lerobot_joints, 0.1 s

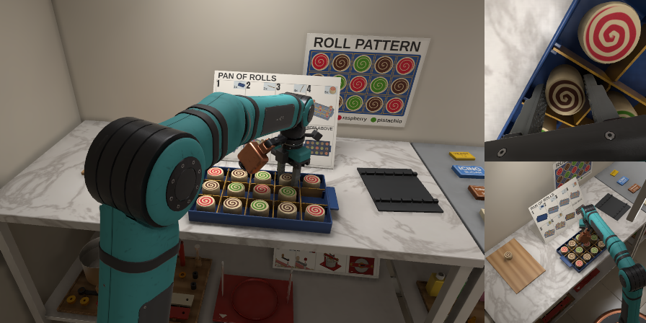R joints 25 11 95 0 74 -158, 689 -299 31, 0 0 -100, -74 -67 0, 45. Base. Camera -149 -205 599, 85 4 -52, 6 -100 2
{"j1.pos": 25.5, "j2.pos": 10.7, "j3.pos": 95.4, "j4.pos": 0.0, "j5.pos": 74.0, "j6.pos": -157.6, "grip.pos": 41, "forward.pos": 0.0, "left.pos": 0.0, "turn_left.pos": 0.0}

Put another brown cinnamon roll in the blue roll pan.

{"j1.pos": 25.5, "j2.pos": 10.7, "j3.pos": 95.3, "j4.pos": 0.0, "j5.pos": 74.1, "j6.pos": -157.6, "grip.pos": 50, "forward.pos": 0.0, "left.pos": -0.1, "turn_left.pos": 0.0}
